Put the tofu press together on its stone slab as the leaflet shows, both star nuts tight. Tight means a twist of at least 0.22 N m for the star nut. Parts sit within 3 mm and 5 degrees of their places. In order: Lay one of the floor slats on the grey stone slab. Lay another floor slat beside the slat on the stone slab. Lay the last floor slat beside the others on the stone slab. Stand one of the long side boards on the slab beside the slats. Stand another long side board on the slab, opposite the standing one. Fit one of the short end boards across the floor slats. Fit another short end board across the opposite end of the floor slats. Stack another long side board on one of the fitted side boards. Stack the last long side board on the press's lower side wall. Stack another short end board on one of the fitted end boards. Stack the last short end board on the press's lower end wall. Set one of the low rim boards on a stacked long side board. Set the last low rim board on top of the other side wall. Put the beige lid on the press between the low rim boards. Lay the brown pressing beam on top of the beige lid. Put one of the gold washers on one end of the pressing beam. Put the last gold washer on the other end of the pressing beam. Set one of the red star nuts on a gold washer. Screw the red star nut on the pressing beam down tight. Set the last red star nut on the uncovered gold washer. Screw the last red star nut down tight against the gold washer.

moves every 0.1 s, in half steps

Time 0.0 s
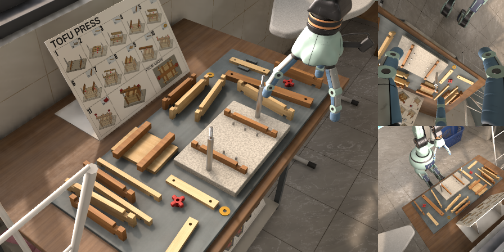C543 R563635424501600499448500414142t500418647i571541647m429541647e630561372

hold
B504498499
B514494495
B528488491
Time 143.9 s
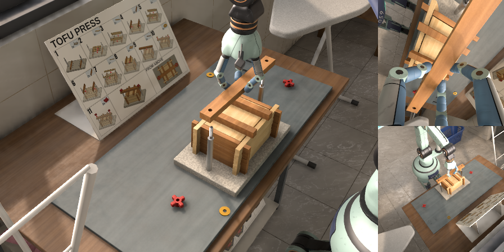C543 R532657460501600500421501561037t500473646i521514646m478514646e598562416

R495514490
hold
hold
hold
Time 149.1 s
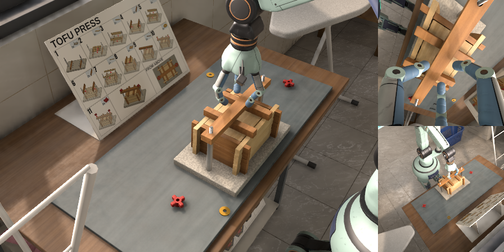C543 R532664458500600499420500559050t500467647i528517647m472517647e597562416

hold
R500500500
hold
Rt500498501i502501501m498501501
Rt500487503i511506503m489506503
Rt500470504i526515504m474515504
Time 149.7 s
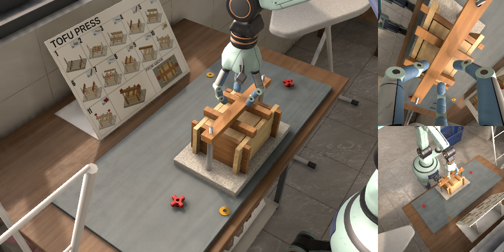C543 R532664458500600499420501559057t500463648i531518648m469518648e597562416

Rt500459500i535520501m467518501
Rt500466497i532518497m468518497
Rt500480496
Rt500491497
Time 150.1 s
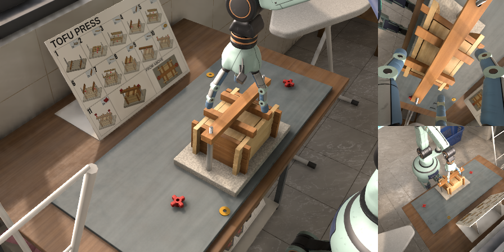C543 R532664458500600499420501559142t500421648i568539648m432539648e597562416

hold
Rm499501499
R499492496t500511500i491495499m509495499
R498474489t500514500i490494499m510494499
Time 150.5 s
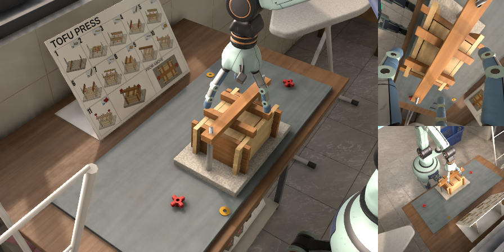C543 R532663458500600499420501559142t500420647i568539648m432539647e597562416

R494462468i491495499m509495499
R489464433t500507499i491495499m509495499
R483474403t500506500i490494500m510494500
R482488386t500505500i489494500m511494500
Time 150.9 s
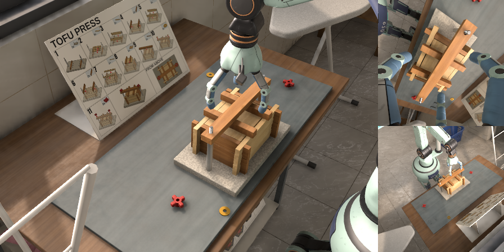C543 R530656445500600500420500559113t500434647i555532646m445532646e603561413

R480502379498500499500t500506500i489494500m511493500
R480514379t500507500i489494500m511494500
R480532385498494499500t500508500i490494500m511494500
R484558399496480501500t500508500i490494495m511494495
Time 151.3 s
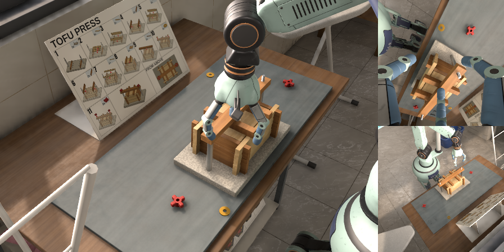C543 R526659420501600501419500558087t500442647i542524647m458524646e604561414

R488580418496462501500t500509500i490494491m510494491
R491588442497446501500t500509500i488493487m511493487
R493592459499434502500t500510498i489494491m510494491
R496590473499430502500t500512493i491495495m508495495
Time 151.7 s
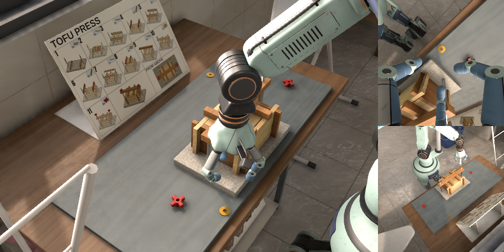C543 R523677406501600500403501524058t500454646i528516634m472516634e592563414

R500592483498430499500t500512489i497498498m503498498
R499592489500434500500t500512488i497498499m503499499
R498584493499446502500t500510493m502499500
R501564496499464502500t500507498i498499499m502499499
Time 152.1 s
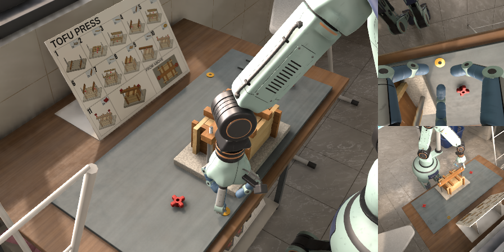C543 R523696403501600500403501476040t500470633i523513633m477513632e578568413

R503540499499482502500t500501503i491495496m509495496
R502516501499494502500t500496501i500500501m500500501
R500504500t500499498i502501501m498501501
R500500500500500500500t500504497
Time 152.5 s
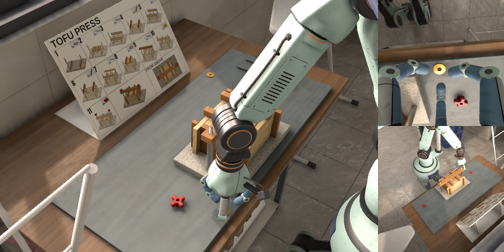C543 R523702403500600500405500468036t500469634i520512632m479512632e574570413

hold
hold
hold
hold
hold
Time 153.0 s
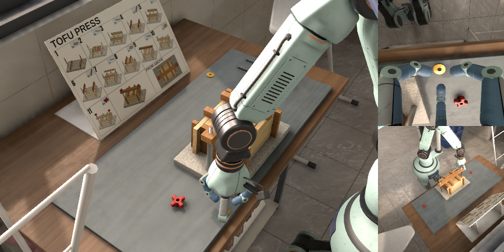C543 R523702403500600500405500468036t500474632i522513633m477513632e574570413

R501512503
R502524505503500499500
R501526503
R500520500
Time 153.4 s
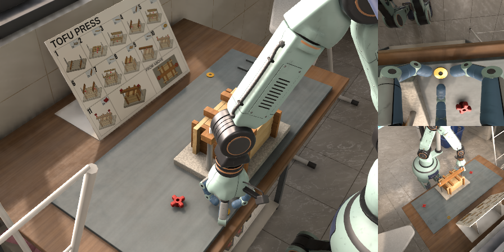C543 R523706403501600501405501468036t500474632i522513633m477513632e571571412

R502512501
hold
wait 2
Rt500506500i496498500m504498500
hold
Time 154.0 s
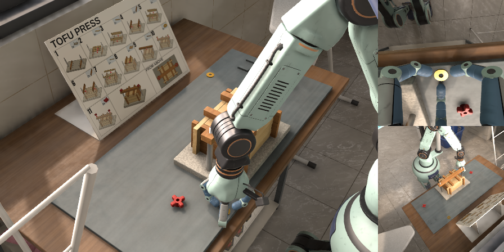C543 R524707404501600501405501468034t500476632i522513632m478513632e569572412

Ri496498500m504498500
Rt500503500i496497500m504497500
Rt500502500i496497500m504497500
Rt500503500i496497500m504497500
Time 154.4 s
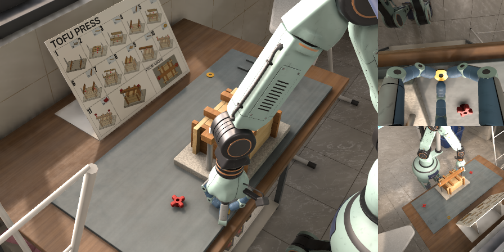C543 R524707404501600501405501468023t500481632i517509633m483510633e569572412

Rt500503500i496498500m504498500
Rt500504500i496498500m504498500
Rt500500499i497499498m502499498
Rt500502498i495497496m505497496
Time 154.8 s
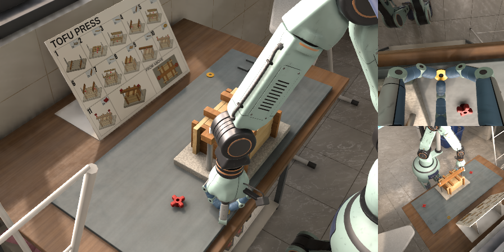C543 R524707404501600501405501468019t500482633i515508633m485508633e570572412

R498502499t500502497
hold
R500502500i495498497m505498497
hold
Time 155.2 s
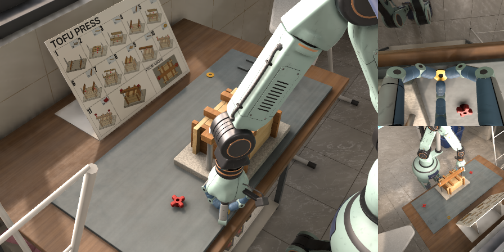C543 R523707404501600501405501468020t500482632i515508633m485508633e569572412

R500502500
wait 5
R502480501498502499500
R501452503498506499500
R499418504500512500500
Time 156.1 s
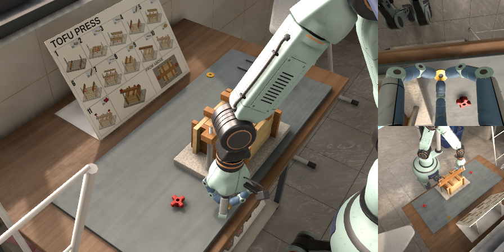C543 R524700404501600500404501471020t500482632i515508633m485508633e573570413

R496390505500518500500
R497376509500522500500
R494370517501526498500
R490372530501528498500
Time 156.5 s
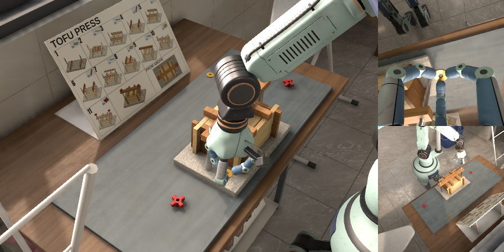C543 R523673407500600500401500488020t500482632i515508633m485508633e592563414

R485384543501528498500
R480416563501526498500
R477448579501522498500
R473476590500520500500
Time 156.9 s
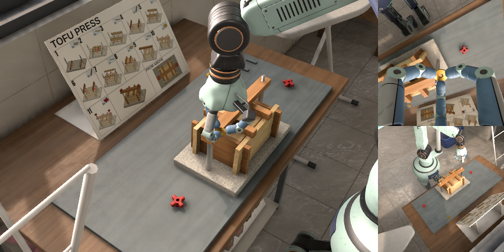C543 R518657421501600499400501506020t500482632i515508633m485508633e598562414

R474496588502516501500
R482510564503510499500
R491518533
R498514512502502501500
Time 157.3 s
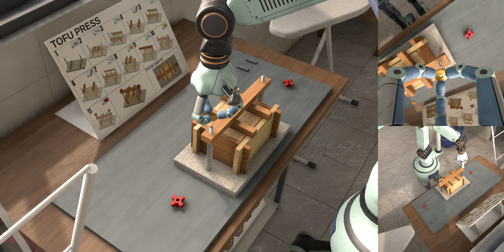C543 R515659432501600500401501513020t500482632i515508633m485508633e593563416

hold
R500500500
hold
R500502500500498500500
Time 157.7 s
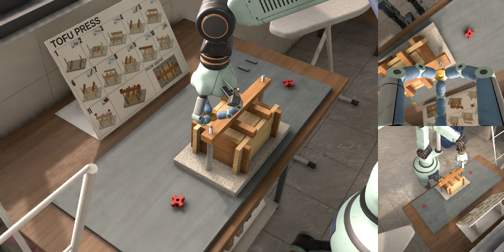C543 R515659432501600500401501513020t500482632i515508633m485508633e593563416

R501514498500492500500
R499526496500486500500
R499528497500488500500
R500522500
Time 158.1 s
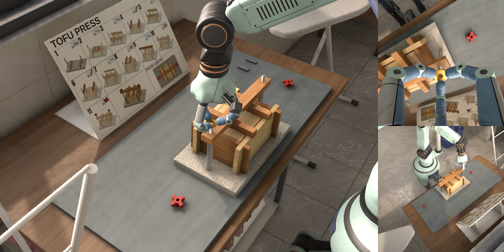C543 R515664432501600500400501505020t500482632i515508633m485508633e591564416

R502512501t500502499i495497496m505497497
R501504498
hold
R500500500
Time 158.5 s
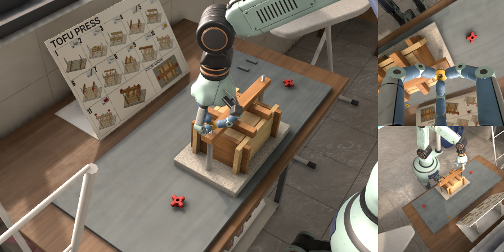C543 R515665432501600500400501505020t500481632i515508632m485508633e591564416

hold
R500504500
R500508500
R500510500
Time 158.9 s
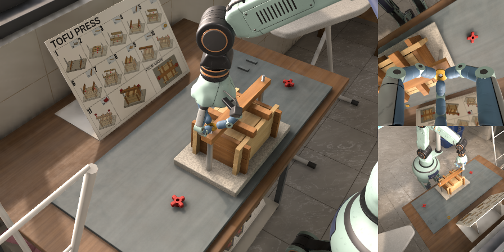C543 R515666432501600500400501505020t500481632i515508632m485508633e590564416

R500510500
R500510500
R500510500
R500508500
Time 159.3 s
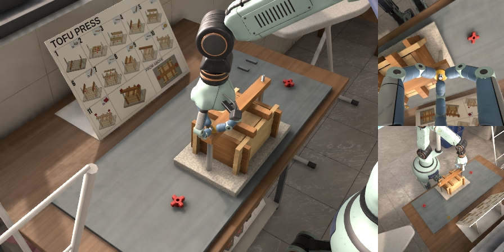C543 R515668432501600500400501505020t500481632i515508632m485508633e589564417

R500508500
R500510500
R500510500
hold
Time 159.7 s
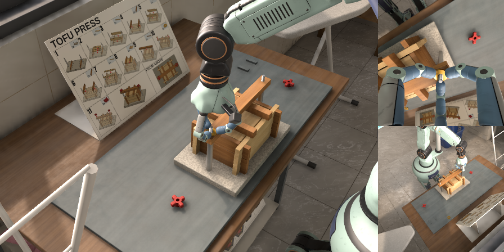C543 R515670432501600500400501505020t500481632i515508632m485508632e588565417

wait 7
Rt500501500i497499499m502499499
Rt500501500i499500500m501500500
Rt500498500i502501500m498501500
R500500500t500495500i504502500m496502500
Rt500492500i507504500m492504500
Rt500495500i506504500m494504500
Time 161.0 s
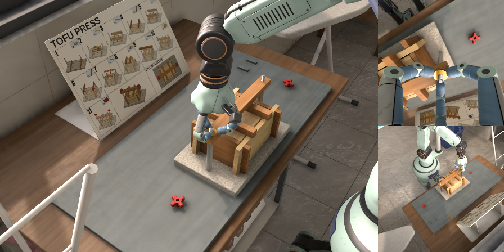C543 R515670432501600500400501505028t500477633i519509632m481510632e588565417

hold
hold
Ri500501500
Ri500501500
R500490500
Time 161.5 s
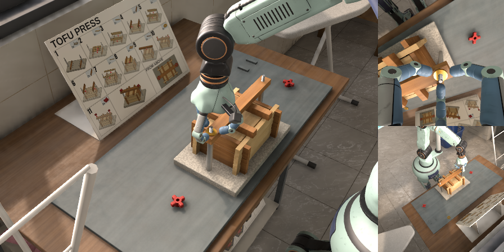C543 R515670432501600500400501505036t500474633i522513632m478513632e588565417

R499470502
R493466514500504500500
R481480536499508497500
R465502564499516497500
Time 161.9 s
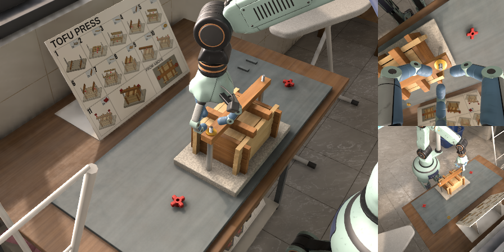C543 R513665435501600499400501508036t500474633i522513632m478513632e588565417

R452522591500526500500
R450534608502532501500
R451540618502536501500
R457540618502538501500
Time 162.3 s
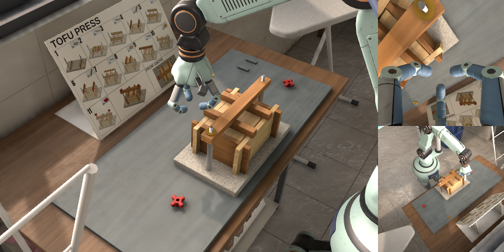C543 R503671458502600499405502531036t500474633i522513632m477513632e574572426

R466542622502540501500
R478544626502542501500
R490544628504544501500
R505542627504544501500
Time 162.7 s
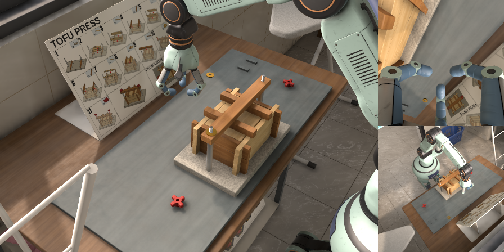C543 R498680485502600499419502558036t500474633i522513632m477513632e563584440

R521542624502544501500
R533544624502544501500
R544542619504540501500
R556540614504538501500
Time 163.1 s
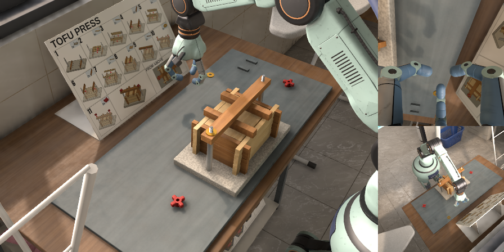C543 R504689511501600498441502581036t500474633i522513632m477513632e561596454

R563538613502538501500
R563538604502534501500
R564538596502530501500
R552536571502522501500
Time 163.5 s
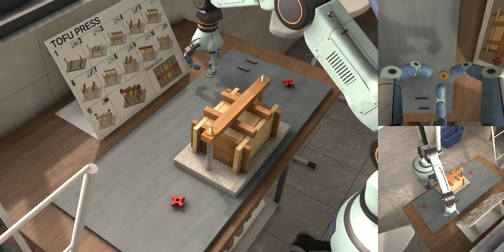C543 R518697534501600498464502593036t500474633i522513632m477513632e564606468

R531534540502512501500
R512526519503506499500
R502512505
hold
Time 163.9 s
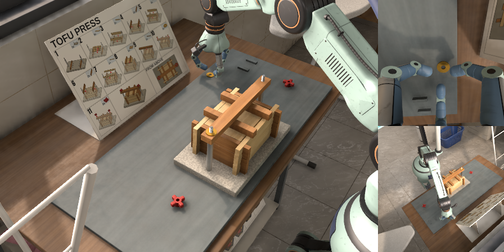C543 R522703540501600499470501596036t500474633i522513632m477513632e565611472

hold
R492502497501500503500
R485506495
R489512496
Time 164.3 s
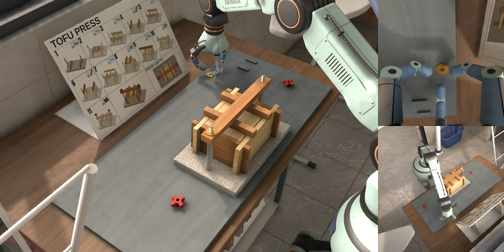C543 R521703539500600500470500596036t500474633i522513632m477513632e565611471

R496516499500498500500
R500516500
R500514500
hold
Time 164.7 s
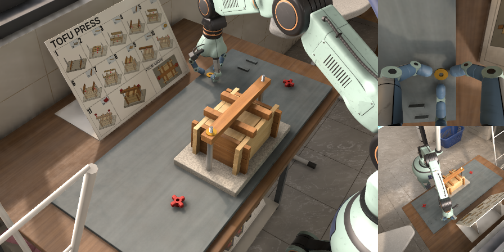C543 R520706539500600500470500595036t500474633i522513632m477513632e564612472

hold
hold
Rt500505500i496498500m504498500
hold
Ri496498500m504498500
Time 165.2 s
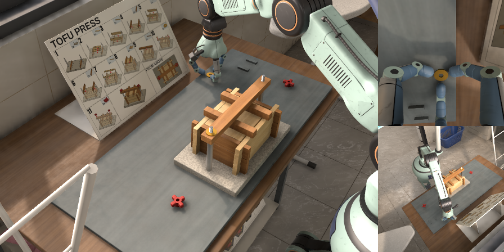C543 R520707539500600500470500595030t500478633i520512633m480511633e564612472

Rt500503500i496497500m504498500
Rt500503500i496497500m504498500
Rt500503500i496498500m504498500
Rt500504500i496498500m504498500
